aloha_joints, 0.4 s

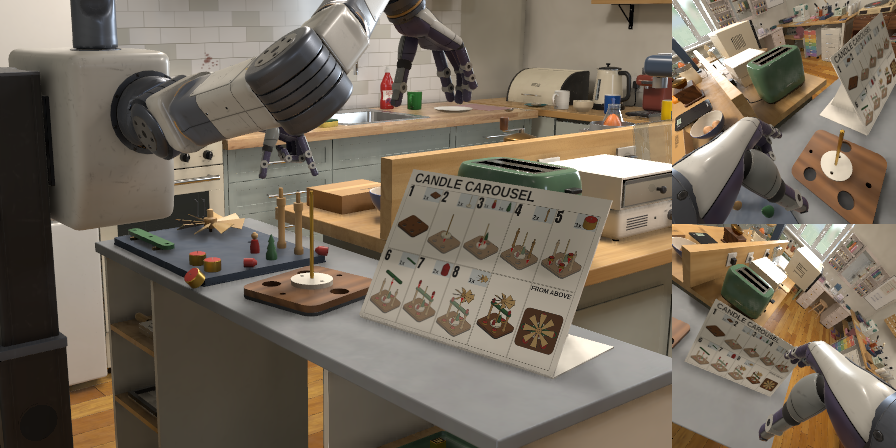R joints 23 101 13 119 99 -84 31, 409 -395 435, 0 0 -100, 100 0 0, 96, tips 15 -12 123, 21 106 124, 4 106 125, -13 107 122, -28 104 102. L joints 74 58 -71 118 76 -58 46, 513 132 236, -13 -32 -94, -93 36 0, 67, tips 15 9 124, 15 -102 125, 6 -43 74, -10 -40 66, -21 -40 59. Torso joints 772. Base. Camera -543 -1424 563, 59 78 -23, 80 -60 0
[1.298, 1.013, -1.238, 2.056, 1.324, -1.019, 0.801, 0.70, 0.015, 0.009, 0.124, 0.015, -0.102, 0.125, 0.006, -0.043, 0.074, -0.010, -0.040, 0.066, -0.021, -0.040, 0.059, 0.401, 1.765, 0.232, 2.076, 1.728, -1.465, 0.544, 1.00, 0.015, -0.012, 0.123, 0.021, 0.106, 0.124, 0.004, 0.106, 0.125, -0.013, 0.107, 0.122, -0.028, 0.104, 0.102, 0.772, 0.000, 0.000, 0.000]

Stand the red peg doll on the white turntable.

[1.231, 1.200, -1.184, 1.945, 1.534, -0.957, 0.472, 0.70, 0.016, 0.009, 0.124, 0.015, -0.102, 0.125, 0.006, -0.043, 0.073, -0.010, -0.040, 0.065, -0.021, -0.040, 0.059, 0.400, 1.766, 0.233, 2.076, 1.729, -1.465, 0.543, 1.00, 0.015, -0.012, 0.123, 0.021, 0.106, 0.124, 0.004, 0.106, 0.125, -0.013, 0.107, 0.122, -0.028, 0.104, 0.102, 0.772, 0.000, 0.000, 0.000]
